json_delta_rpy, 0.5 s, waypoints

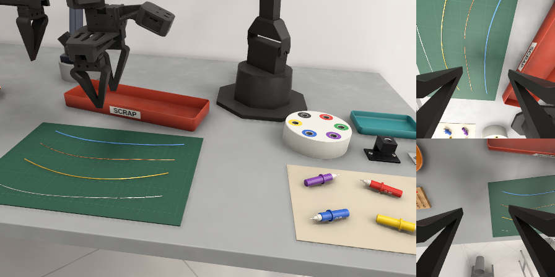R 286 32 148, 3 -1 -100, 5 100 -1, 66. L 312 204 101, -2 3 -100, -100 -5 2, 66. Camera 806 422 326, -86 -8 -51, -12 99 4

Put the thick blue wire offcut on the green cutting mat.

{"done": true}
